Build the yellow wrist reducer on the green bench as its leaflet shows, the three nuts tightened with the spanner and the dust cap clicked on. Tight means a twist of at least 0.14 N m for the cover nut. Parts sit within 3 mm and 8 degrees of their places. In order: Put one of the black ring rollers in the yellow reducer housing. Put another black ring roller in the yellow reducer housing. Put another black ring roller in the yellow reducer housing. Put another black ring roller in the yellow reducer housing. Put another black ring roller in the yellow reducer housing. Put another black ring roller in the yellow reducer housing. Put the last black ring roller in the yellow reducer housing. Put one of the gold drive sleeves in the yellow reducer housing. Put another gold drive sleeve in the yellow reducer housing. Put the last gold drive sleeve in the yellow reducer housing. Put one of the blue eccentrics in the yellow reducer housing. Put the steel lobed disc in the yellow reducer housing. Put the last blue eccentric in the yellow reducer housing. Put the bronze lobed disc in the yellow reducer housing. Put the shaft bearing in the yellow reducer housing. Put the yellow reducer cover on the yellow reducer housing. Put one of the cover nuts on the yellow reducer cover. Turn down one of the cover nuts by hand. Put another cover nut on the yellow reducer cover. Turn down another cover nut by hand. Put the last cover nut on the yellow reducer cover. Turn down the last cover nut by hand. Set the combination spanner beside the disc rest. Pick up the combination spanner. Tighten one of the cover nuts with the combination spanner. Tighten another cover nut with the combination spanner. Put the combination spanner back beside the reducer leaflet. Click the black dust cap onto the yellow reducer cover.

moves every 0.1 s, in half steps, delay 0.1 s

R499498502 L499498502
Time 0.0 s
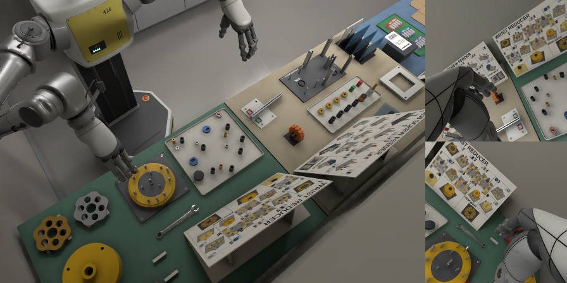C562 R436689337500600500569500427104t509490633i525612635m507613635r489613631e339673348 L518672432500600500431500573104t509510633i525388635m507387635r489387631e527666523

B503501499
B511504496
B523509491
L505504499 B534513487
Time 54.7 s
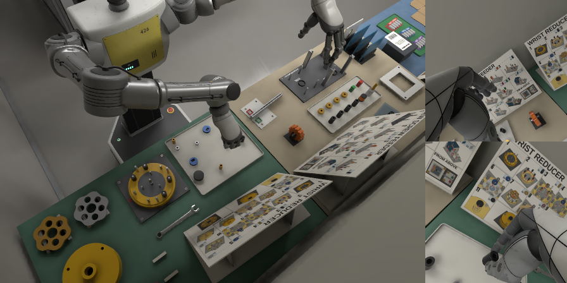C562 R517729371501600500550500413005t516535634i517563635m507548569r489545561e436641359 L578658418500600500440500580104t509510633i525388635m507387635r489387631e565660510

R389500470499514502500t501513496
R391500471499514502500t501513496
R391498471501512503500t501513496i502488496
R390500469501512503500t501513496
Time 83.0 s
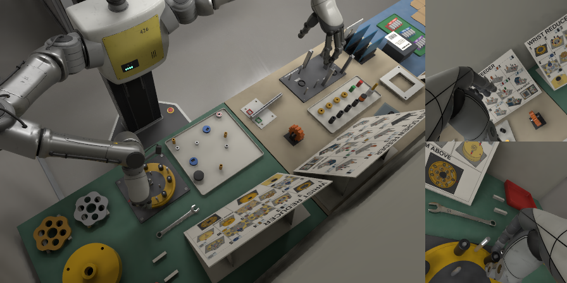C562 R450745323500600500521500402010t515531634i517567635m507548568r488547560e373645337 L578658418500600500440500580104t509510633i525388635m507387635r489387631e565660510

R497468501t500501500i500502500m500499505r501497506
R501446510t500501500i500502500m500499504r501497507
R503428525500502500500t500500501m500499507r500498507
R509434550500508500500t500499500m500500505r500499505e513460517
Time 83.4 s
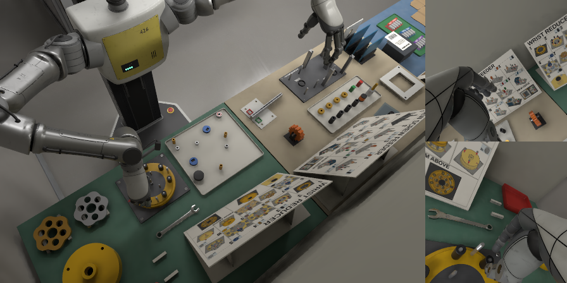C562 R450738324501600500521500402011t515531634i516570636m507547572r489544567e371642339 L578658418500600500440500580104t509510633i525388635m507387635r489387631e565660510

R520462580502516501500m500501504e556464513
R526488600501520503500m500500502r500500502
R529498606501522503500m500499503
R526500607502520501500m500500502
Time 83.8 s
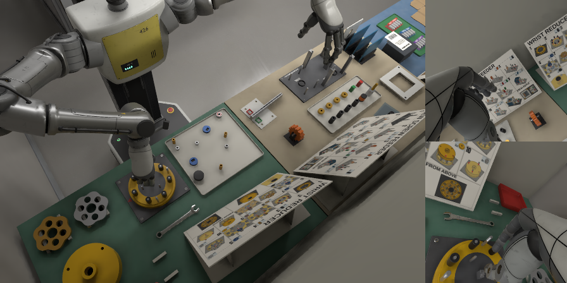C562 R454730341500600500509500400012t515530634i516571636m507547577r489543571e379635342 L578658418500600500440500580104t509510633i525388635m507387635r489387631e565660510

R525500609500520500500m500500502
R525500609500520500500e616490528
R525500609502520501500e617492538
R526504607502522501500
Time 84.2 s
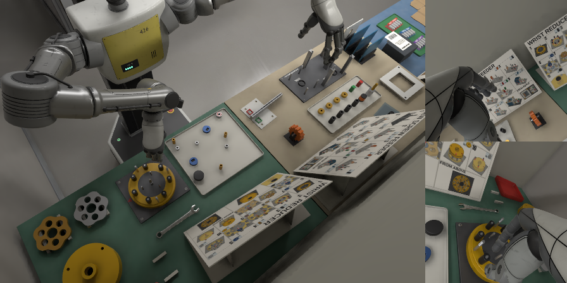C562 R460730363501600500495500400012t515530634i516571636m507547579r489543571e401632346 L578658418500600500440500580104t509510633i525388635m507387635r489387631e565660510

R525508602502524501500
R520524587502520501500
R513546564
R507558539
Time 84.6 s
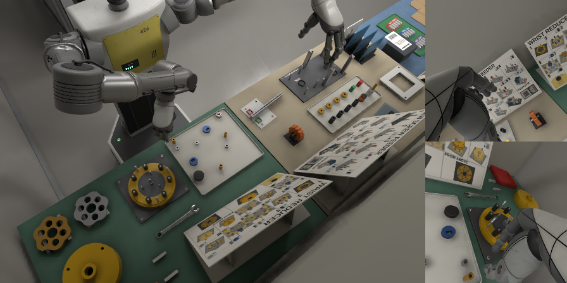C562 R465735384500600500480500402012t515530634i516571636m507547580r489543571e428635356 L578658418500600500440500580104t509510633i525388635m507387635r489387631e565660510

R501556517
R499540506
R496518502
hold
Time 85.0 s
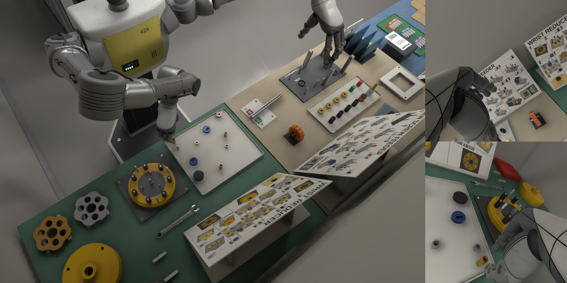C562 R466744386500600500480500402012t515530634i516571636m507547580r489543571e434642357 L578658418500600500440500580104t509510633i525388635m507387635r489387631e565660510

hold
hold
R502514497
R504528493
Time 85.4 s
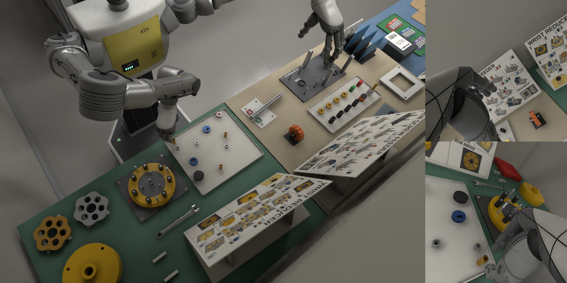C562 R466744386500600500480500402012t515530634i516571636m507547580r489543571e434642356 L578658418500600500440500580104t509510633i525388635m507387635r489387631e565660510

R502536497e518524501
R498532499
R497518501
R497506501
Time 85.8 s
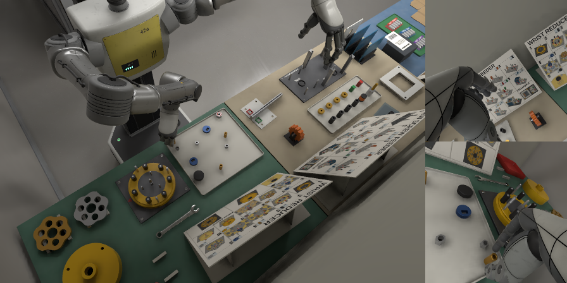C562 R467751385500600500480500402012t515530634i516571636m507547580r489543571e437646357 L578658418500600500440500580104t509510633i525388635m507387635r489387631e565660510

hold
Ri500498500
Rt500504501i500495500
Ri500495500
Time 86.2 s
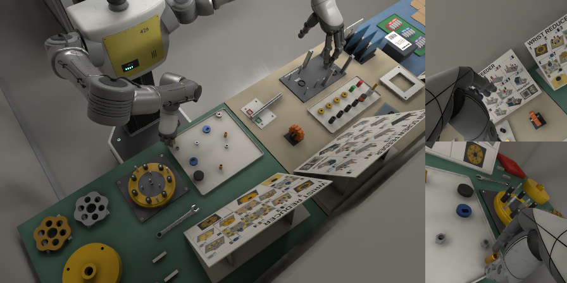C562 R467752385500600500480500402010t515531634i517569636m507547580r489543571e438647357 L578658418500600500440500580104t509510633i525388635m507387635r489387631e565660510

Rt501504500i501494500
Rt501506500i501494500
Rt501506500i501494500
Rt501505500i501494500
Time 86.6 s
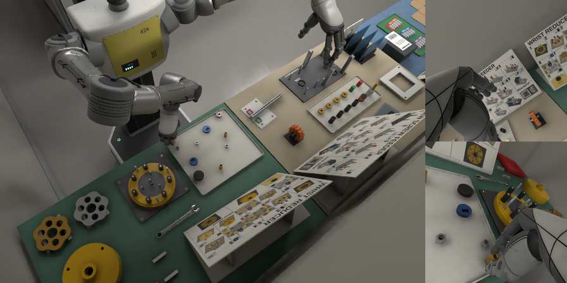C562 R467752385500600500480500402003t516536635i517563636m507547580r489543571e438647357 L578658418500600500440500580104t509510633i525388635m507387635r489387631e565660510

Rt500505498i500494498
Rt501510496i502489495m500500497r500500497
Rt501515494i502485493
R497496501t501515495i502486495m500500496r500500497
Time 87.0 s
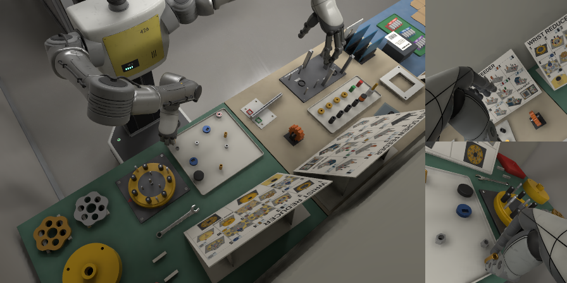C562 R467752385500600500480500402000t516537634i517561635m507547577r489543569e438647357 L578658418500600500440500580104t509510633i525388635m507387635r489387631e565660510

R497478501t501515495m500500497r500500497
R497456501t501514495m500500497r500500497
R497430498t501514496m500500497r500500497
R494414491500502500500t501514496m500500497r500501497
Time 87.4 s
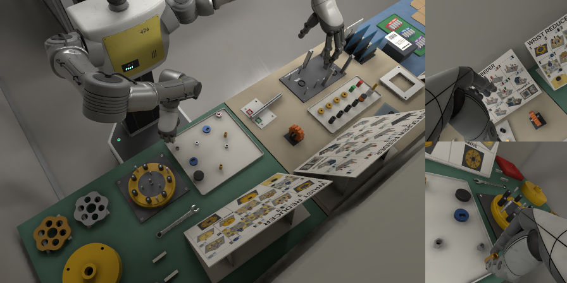C562 R467746385500600500480500402000t516538634i517561636m507547574r489543566e436644357 L578658418500600500440500580104t509510633i525388635m507387635r489387631e565660510

R482416468500508500500t501514496i503485494m500500497r500501497
R470434442500512500500t501514495m500500497r500501497
R457462420500518500500t501514495m500500497r500501498
R453486408499522502500t501514496m500501498r500501498e417494464
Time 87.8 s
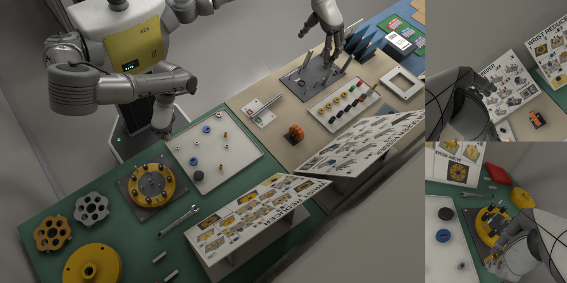C562 R461730374500600500472500404000t516537634i518561635m507547570r489545562e417632351 L578658418500600500440500580104t509510633i525388635m507387635r489387631e565660510

R450498404499522502500t501514496m500501498r500502499e420502466
R452500406500522500500t501514496m500501499
R454506414498520499500t501515495
R459516424497518501500t501515495
